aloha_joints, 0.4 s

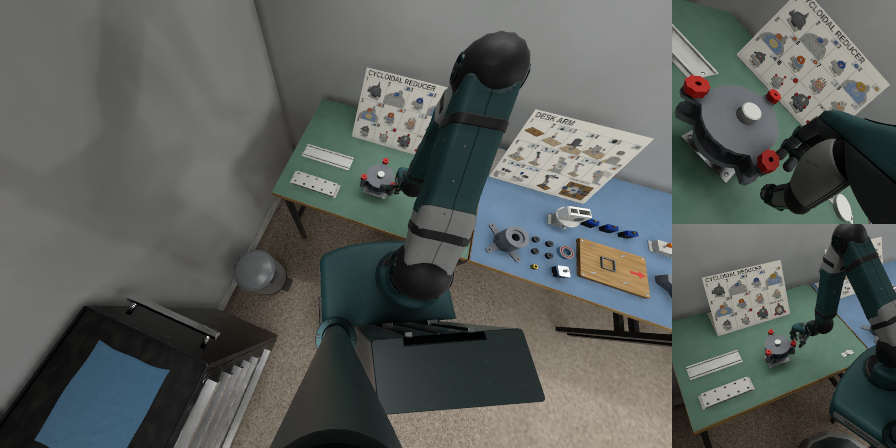R joints 18 46 137 -40 0, 449 -111 129, 0 0 -100, 95 -31 0, 31, tips 16 25 124, 21 73 126, 4 68 125. Torso joints 801. Base. Camera -5 168 927, 36 -2 -93, -7 -100 0
[0.314, 0.804, 2.385, -0.695, 0.000, 0.32, 0.016, 0.025, 0.124, 0.021, 0.073, 0.126, 0.004, 0.068, 0.125, 0.801, 0.000, 0.000, 0.000]

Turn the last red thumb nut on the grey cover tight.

[0.246, 0.814, 2.314, -0.629, 0.001, 0.30, 0.015, 0.024, 0.124, 0.021, 0.068, 0.126, 0.004, 0.069, 0.126, 0.801, 0.000, 0.000, 0.000]
